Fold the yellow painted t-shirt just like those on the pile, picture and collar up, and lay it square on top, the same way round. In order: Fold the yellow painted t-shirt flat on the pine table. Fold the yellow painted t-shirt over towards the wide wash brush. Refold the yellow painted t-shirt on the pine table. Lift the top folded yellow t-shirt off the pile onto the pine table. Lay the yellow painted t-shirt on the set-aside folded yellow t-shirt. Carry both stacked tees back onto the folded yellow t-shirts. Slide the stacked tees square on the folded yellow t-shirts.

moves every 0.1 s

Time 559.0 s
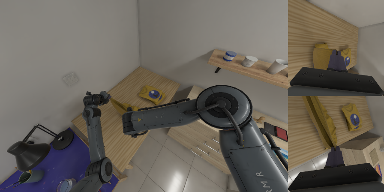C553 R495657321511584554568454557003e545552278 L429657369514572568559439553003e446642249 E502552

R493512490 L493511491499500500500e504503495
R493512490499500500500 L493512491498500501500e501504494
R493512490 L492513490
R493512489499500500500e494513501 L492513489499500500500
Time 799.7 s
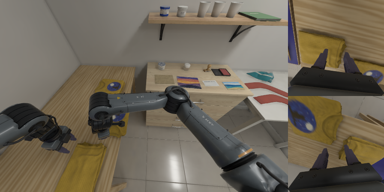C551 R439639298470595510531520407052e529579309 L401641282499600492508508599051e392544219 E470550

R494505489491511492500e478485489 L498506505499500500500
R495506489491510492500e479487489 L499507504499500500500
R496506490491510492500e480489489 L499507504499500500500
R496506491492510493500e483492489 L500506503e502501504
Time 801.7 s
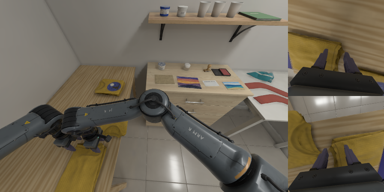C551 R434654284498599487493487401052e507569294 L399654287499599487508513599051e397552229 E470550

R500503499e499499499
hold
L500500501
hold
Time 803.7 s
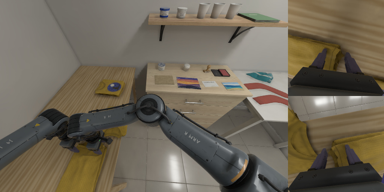C551 R433664285499599487492487401058e505572292 L399664288499599487509513599058e397560231 E470550

R499509501501500500500 L500509501
R499507501 L499507500
L499504500
R500501500
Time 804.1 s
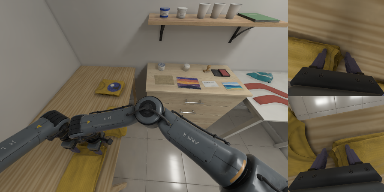C551 R433667285499599488492488401058e504574291 L399667288499599488508512599058e396562231 E470550

hold
hold
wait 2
R500502500 L501502500
R500503500 L500503500
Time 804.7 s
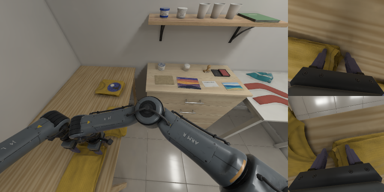C551 R433667285499599488492488401058e504574291 L399667288499599488508512599058e396562231 E470550

R500503500 L500503500
R500503500 L500503500
R500503499 L500503500
R500503499 L500503499
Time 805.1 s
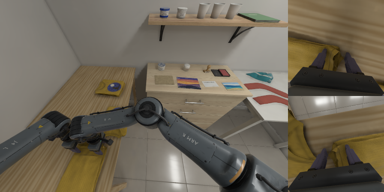C551 R433668285499599488492488401058e504575291 L399668288499599488508512599058e396563232 E470550

R500504500 L501503499
L501503499
hold
L501503499
hold
R500503500
hold
R500502500 L500503499
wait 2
R500503500500501500494 L500504498500500500494
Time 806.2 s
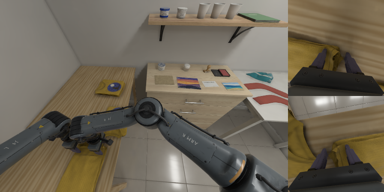C551 R433668285499599488492488401058e504575291 L399669288499599487509513599058e397563232 E470550

R500504500499501500500 L500505498
R500504498499500500492 L500505497500500500492
R500505497499500500500 L500505496499500500500
R501504495498500500492 L500505494
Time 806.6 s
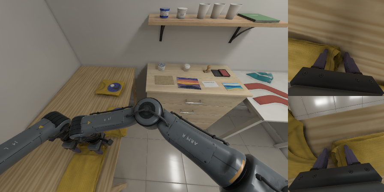C551 R433669285499599487491487401051e503576291 L399669287499599487509513599051e397563232 E470550

R501504494 L501505494499500500492
R501504495498500500494 L501505494498500500500
R501504494497500500500 L501505495498500500492
R501504495498500500495 L501505494498500500500
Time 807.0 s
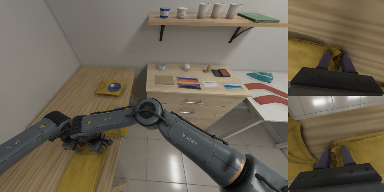C551 R433669283499599484491484402038e504576291 L399669286499599484509516598036e397563232 E470550

R501504494498500500500 L501505495498500500492
R501504494497500500494 L501505495498500500500
R501504494497500500500 L501505496498500501493
R502504495497500500495 L501505495497500501500
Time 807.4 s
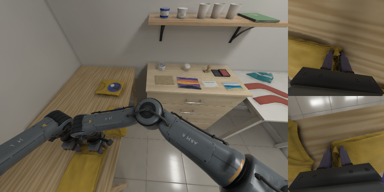C551 R433669282498598480491480402027e504577291 L399669285498598480509520598023e399563234 E470550

R502504494497500500500 L501505495497500500494
R502504495496500500494 L501505495497500500500
R501504495495500500500 L501506494496500500493
R502504496495500500494 L501505493494500500500
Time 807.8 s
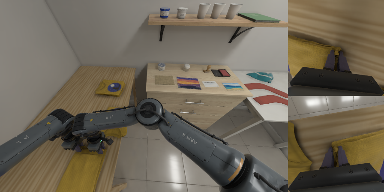C551 R432668281497597474491474404018e505578291 L398668284498597475509525597014e401564236 E470550

R502504494495500500500 L502506493494500500494
R502504494496500500494 L502505493496500501500
R502504494 L502505493498500500496
R502504494499500499496
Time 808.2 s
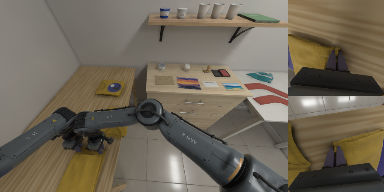C551 R432668280497595469491469405010e505579292 L398668283497595470509530595009e404565239 E470550

R502504494 L502505494
hold
L502505495500500500497
R502504496500499500497 L502505496500500500497
